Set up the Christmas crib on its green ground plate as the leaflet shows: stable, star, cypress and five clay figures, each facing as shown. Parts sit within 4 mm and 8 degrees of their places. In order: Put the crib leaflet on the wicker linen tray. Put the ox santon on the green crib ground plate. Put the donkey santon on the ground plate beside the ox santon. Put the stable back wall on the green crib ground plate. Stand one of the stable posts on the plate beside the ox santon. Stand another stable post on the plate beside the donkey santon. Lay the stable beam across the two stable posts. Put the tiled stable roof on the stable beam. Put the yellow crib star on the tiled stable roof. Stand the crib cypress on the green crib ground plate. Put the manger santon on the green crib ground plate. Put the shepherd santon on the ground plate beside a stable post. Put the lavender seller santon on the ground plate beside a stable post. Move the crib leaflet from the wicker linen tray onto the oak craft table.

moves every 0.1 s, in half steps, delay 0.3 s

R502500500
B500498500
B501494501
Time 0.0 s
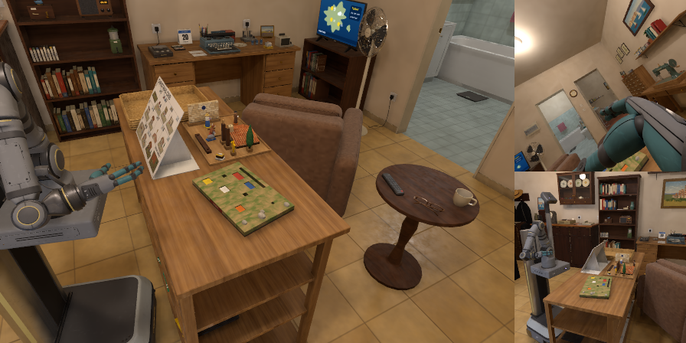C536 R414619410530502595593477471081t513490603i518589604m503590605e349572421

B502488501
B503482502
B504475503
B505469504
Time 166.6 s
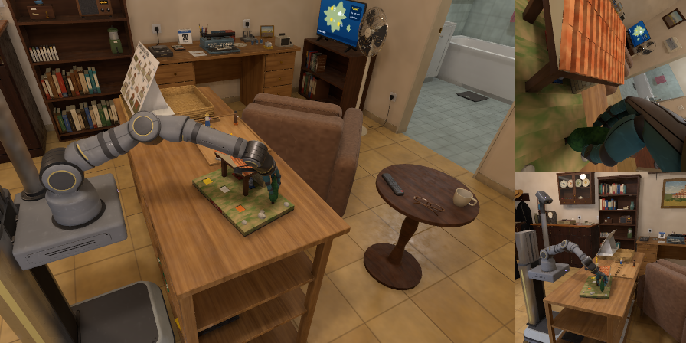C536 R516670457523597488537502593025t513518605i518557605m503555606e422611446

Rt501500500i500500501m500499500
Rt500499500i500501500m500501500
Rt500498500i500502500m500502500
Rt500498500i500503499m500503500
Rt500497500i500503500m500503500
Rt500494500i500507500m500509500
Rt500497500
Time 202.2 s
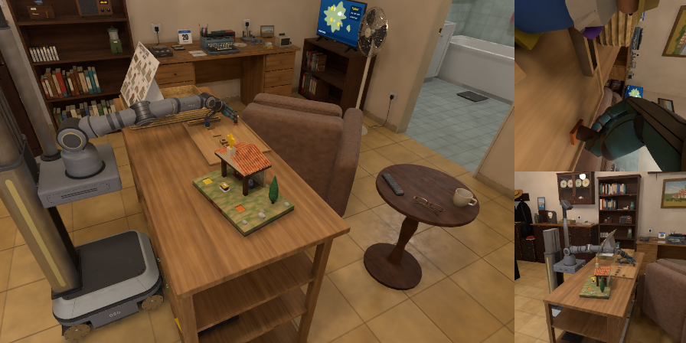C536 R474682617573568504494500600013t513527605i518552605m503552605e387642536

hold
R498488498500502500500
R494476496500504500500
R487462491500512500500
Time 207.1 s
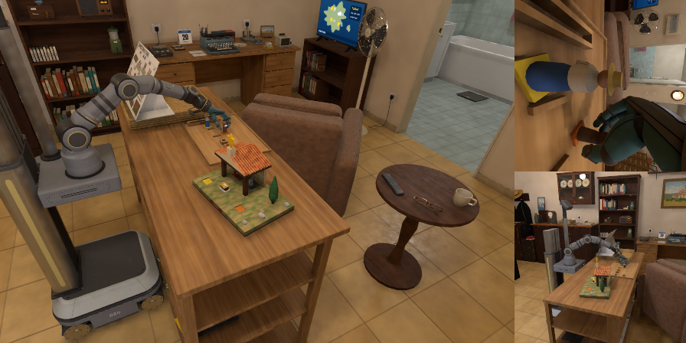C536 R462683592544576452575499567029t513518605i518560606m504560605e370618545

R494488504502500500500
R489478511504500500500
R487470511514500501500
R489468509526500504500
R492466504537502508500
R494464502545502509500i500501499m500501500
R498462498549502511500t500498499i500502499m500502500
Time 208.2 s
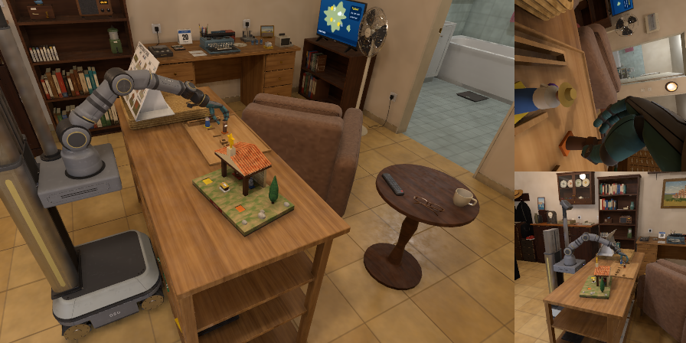C536 R460675595540587471575486564030t513518605i518561605m504561605e368611539

R509470485544502525500
R511472483544502527500
R513474479542502529500
R517476477540502532500
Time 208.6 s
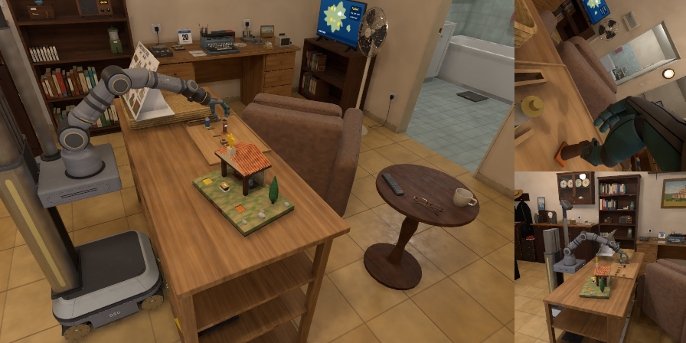C536 R460670595530595494579479558033t513517605i518562605m504562605e370607531

R518480475540502534500
R522486471538502536500
R522492469536502538500
R522498471532502538500
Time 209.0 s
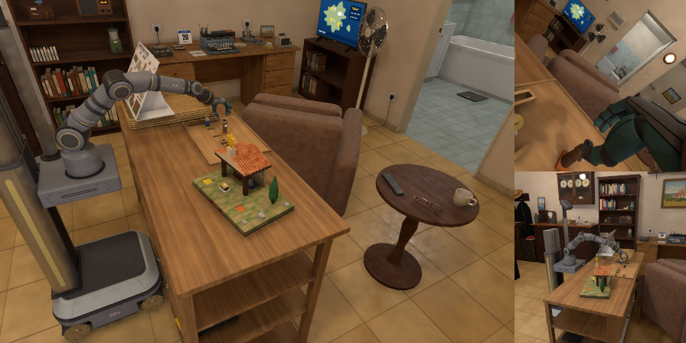C536 R461666593515598516583479552033t513517605i518562605m504562605e375609521

R520506473530502538500
R515514483524502537500
R509520489520502533500
R504520498516502525500
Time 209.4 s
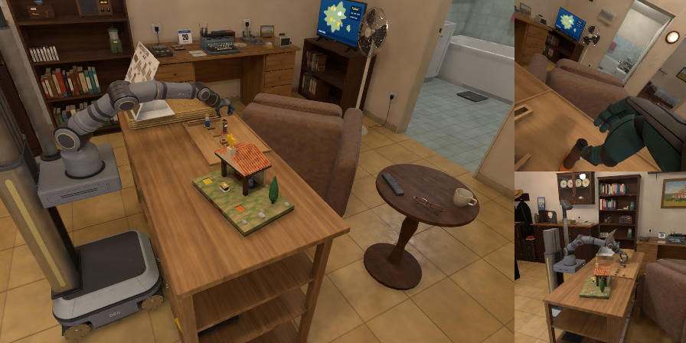C536 R464665589496594535587486547033t513517605i518562605m504562605e382615512

R502516500511502519500
R500510502
hold
hold
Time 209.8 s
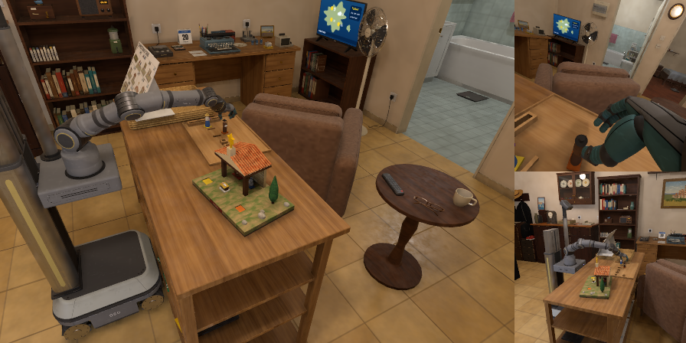C536 R465667587480587546589497545033t513517605i518562605m504562605e386623509

R500502500500500502500
hold
hold
hold
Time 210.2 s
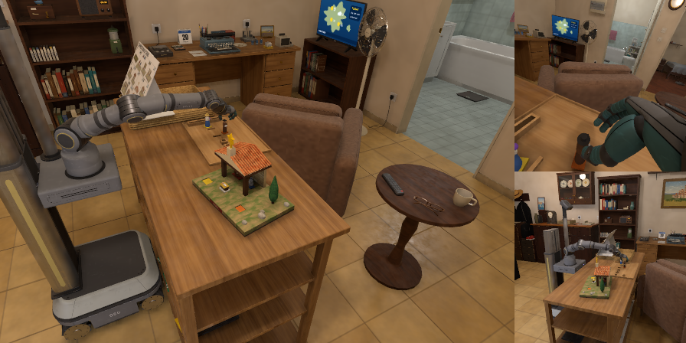C536 R465668588476584548590500544033t513517605i518562605m504562605e387625510

R498510502
R496524506502500500500
R495538510
R495546512
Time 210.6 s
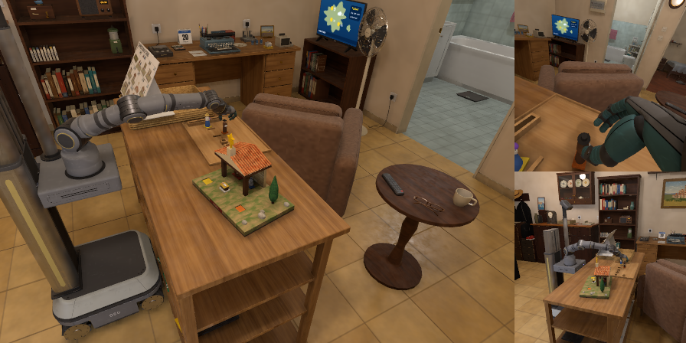C536 R465669588476584548590500544033t513517605i518562605m504562605e387625510

R495546512
R495544510e506518496
R495536508e506516496
R496528506
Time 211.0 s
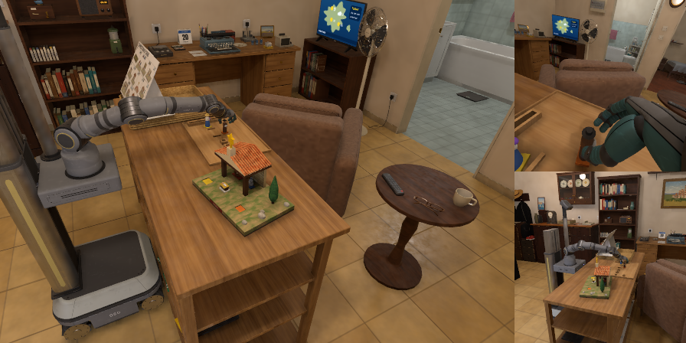C536 R464675589476584549590500544033t513517605i518562605m504562605e388627510

R496522504
R498514504
R498508502
hold
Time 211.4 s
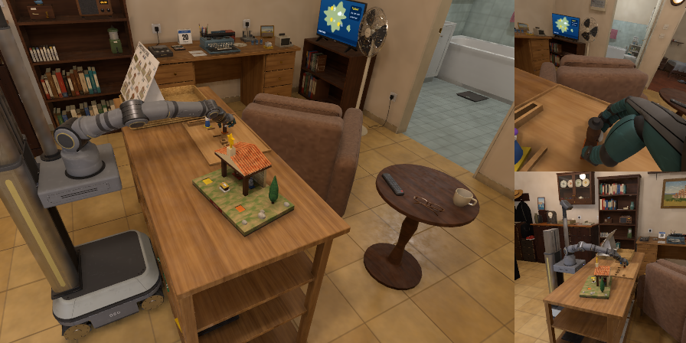C536 R464680591476584549590500544033t513517605i518562605m504562605e389629509

hold
R500500500t500504500i499497500m500497500
Rt500506500i499495500m500495500
Ri500495500
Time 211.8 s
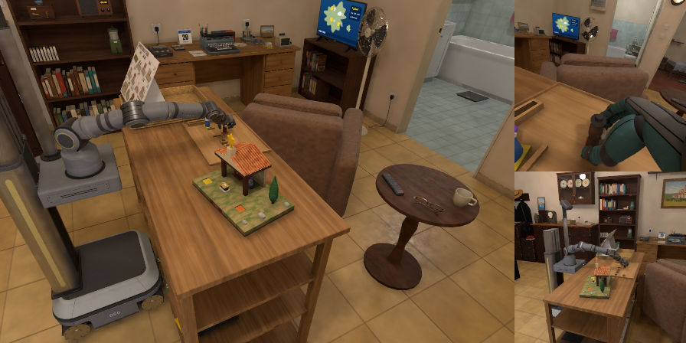C536 R463682591476584549590500544033t513517605i518562605m504562605e389630510

Rt500505500i500495500m500495500
Rt500505500i500495500m500495500
Ri500495500m500495500
Rt500505500i500494500m500495500
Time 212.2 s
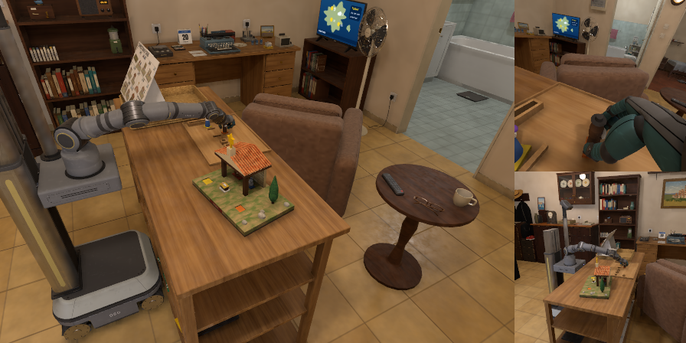C536 R463682591476584549590500544023t513522605i518557605m504557605e389630510

Rt500505500i500494500m500495500
Rt500501500i500499500m500499500
Rt500505498i500497498m500499499
hold
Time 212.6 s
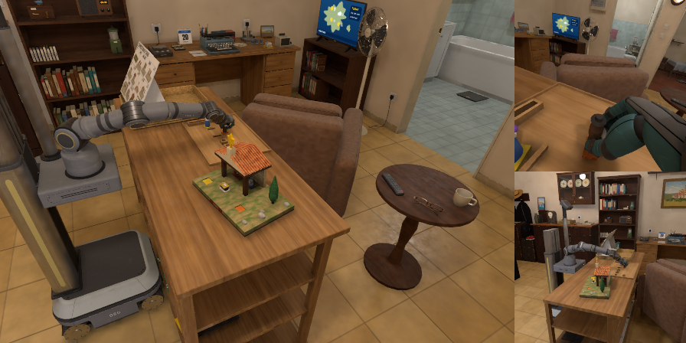C536 R463682591476584549590500544013t513526605i518552606m504552606e389630510

Rt500507498i500495499m500497499
hold
hold
hold
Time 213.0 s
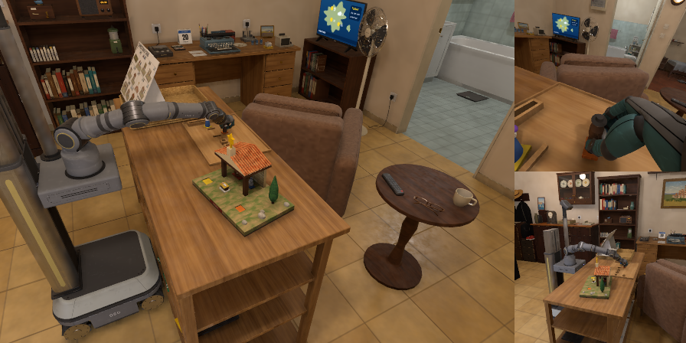C536 R463682591476584549590500544012t513527605i518551605m504552605e389630510

hold
R500486500500502500500
R500472500
R500456498500504500500
R500444498500506500500
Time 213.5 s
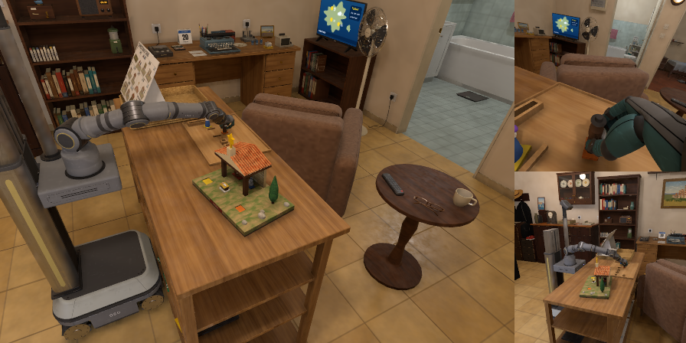C536 R463682591476584549590500544012t513527605i518550606m504551605e389630510

R500422494502512500500
R500398492502516500500
R499376484504520500500
R499362478504522500500
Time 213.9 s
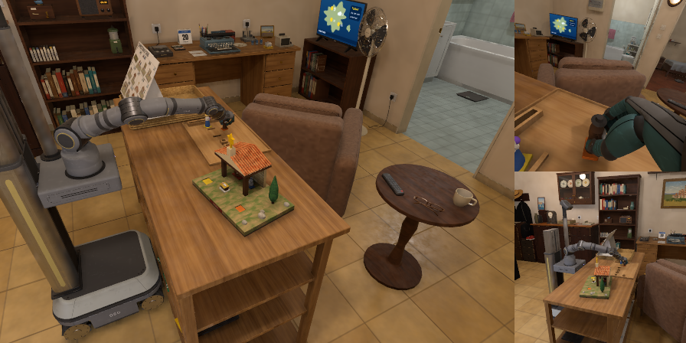C536 R463675591477584550591500542012t512527605i518550606m504551605e388627510

R500356468504524500500
R502354460504524498500
R503356450504526498500
R504360440504528498500
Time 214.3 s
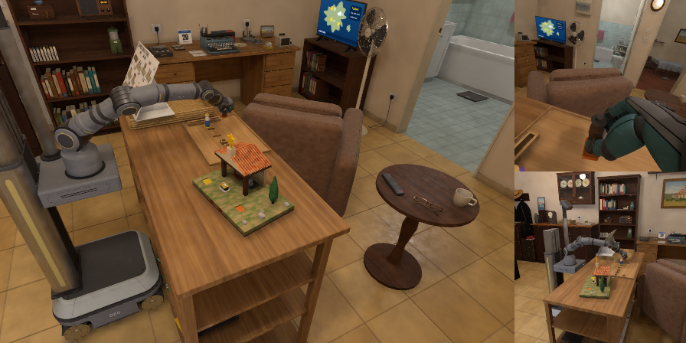C536 R464656589483583553595499532012t512527605i518550606m504551605e383618510

R506366428504528500500t502507499e461460488
R507374417504530500500e465466484
R508386403504530500500e467470480
R509396391504530498500e467472478
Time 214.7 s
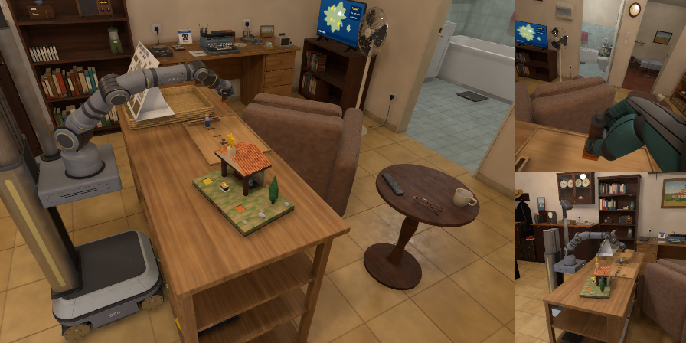C536 R464634581492582557598497518012t512527605i518550606m504551605e376608509

R511410381504530498500e466474474
R512422371504532498500e468478472
R514436365504532498500
R513446361502532498500
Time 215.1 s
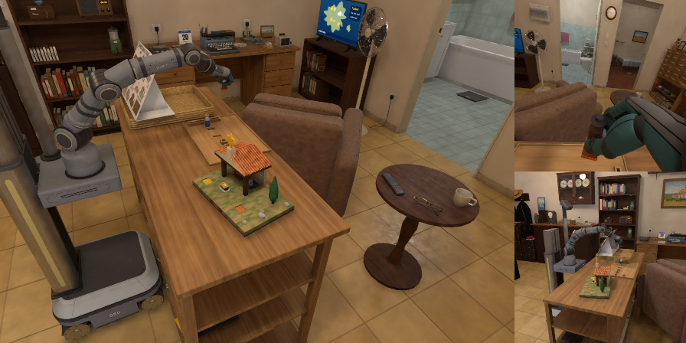C536 R466616566502580559600497502011t513527605i518551606m504551605e370603506

R513458357502534498500
R515466355502534498500
R515478353504534498500
R515484351504534496500
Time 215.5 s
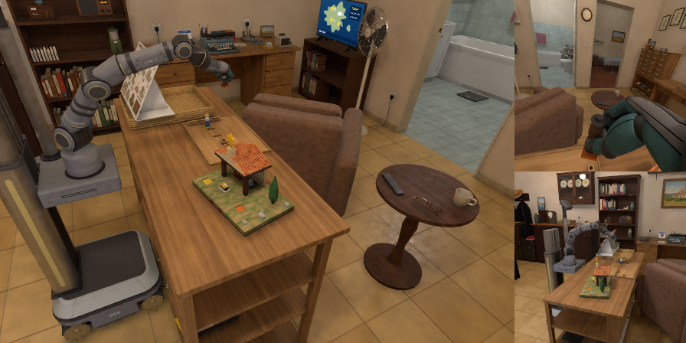C536 R468606545513579560599495484011t513527605i518551606m504551605e365600502

R515494351502534496500
R515502351502534496500
R515510351502534496500
R515518353502534496500
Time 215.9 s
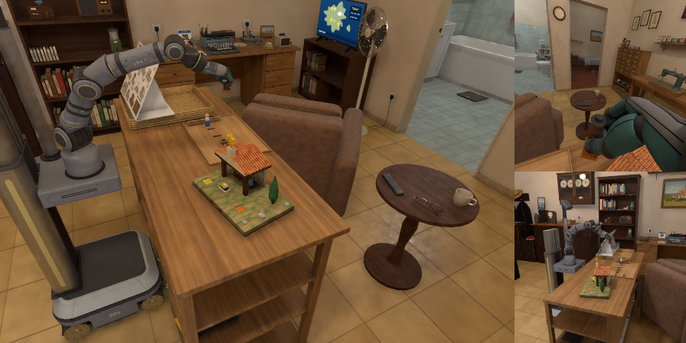C536 R471602521525578558594494466011t513527605i518551606m504551605e362598497

R515528355502534496500
R515538357502532496500e498510464
R515548359502532496500e498512462
R516558363502532496500t500507498
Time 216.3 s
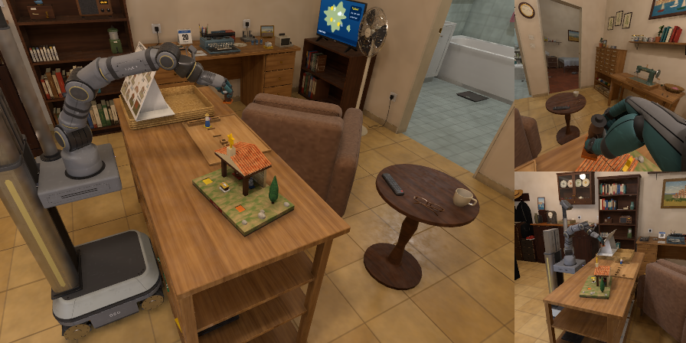C536 R474604498537576553586493449011t513527605i518551606m504551605e359598493

R514570371502532496500
R513584379502532496500
R511596389500532496500
R510608401500532496500
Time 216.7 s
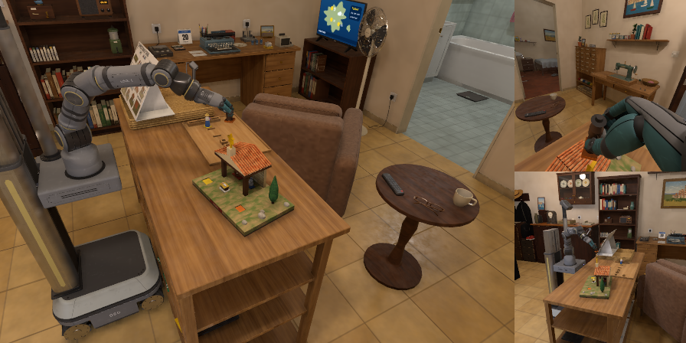C536 R476611475548575546576492435011t513527605i518551606m504551605e359600487

R511618415500530496500
R510626427500528496500
R510636441500528496500
R511642453500528496500
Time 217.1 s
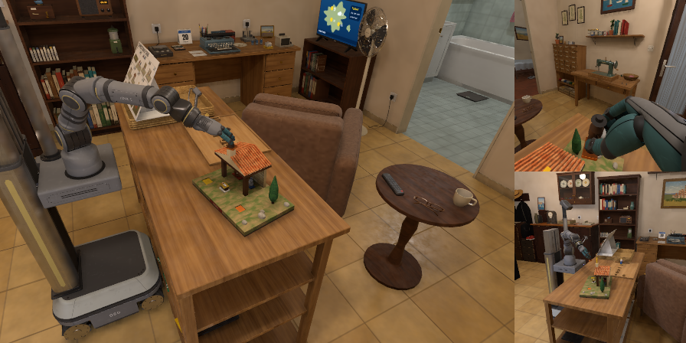C536 R478627457556573538563491423011t513527605i518551606m504551605e359602483

R512642467500526496500
R515640481500524498500
R518628493500522498500
R520612503500518498500
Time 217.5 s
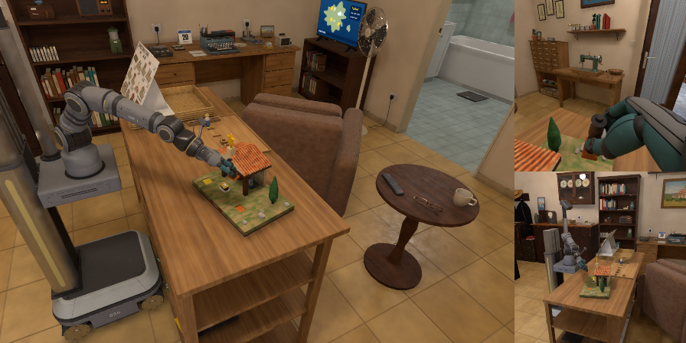C536 R480648448563572529551490414011t513527605i518551606m504551605e363604482

R523586511498514498500
R521562515498510498500
R517536513
hold
